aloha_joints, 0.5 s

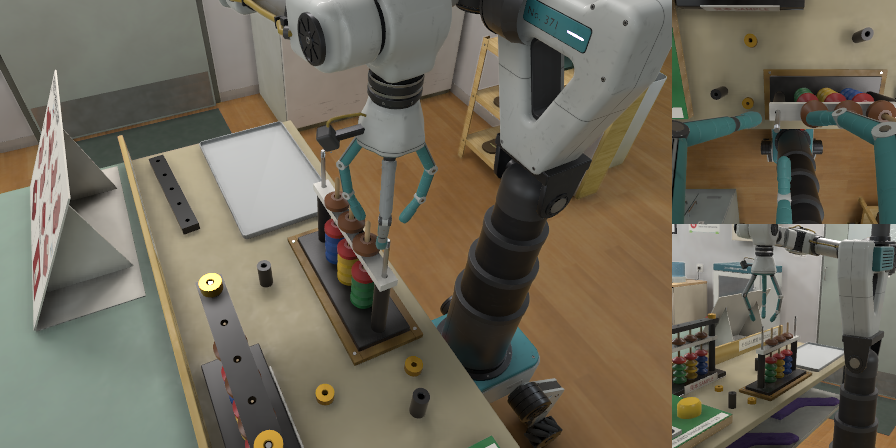R joints 97 18 -83 112 -82 96 35, 342 51 271, -1 -1 -100, -50 -86 1, 56, tips 0 -34 199, 30 17 200, -30 17 199. Torso joints 362. Base. Camera 607 465 765, -30 -63 -71, -91 42 0
[1.701, 0.320, -1.453, 1.957, -1.424, 1.683, 0.606, 0.32, 0.000, -0.034, 0.199, 0.030, 0.017, 0.200, -0.030, 0.017, 0.199, 0.362, 0.000, 0.000, 0.000]

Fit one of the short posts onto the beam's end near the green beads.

[1.597, 0.040, -1.573, 1.719, -1.576, 1.571, 0.635, 0.32, 0.000, -0.034, 0.199, 0.030, 0.017, 0.200, -0.030, 0.017, 0.199, 0.362, 0.000, 0.000, 0.000]
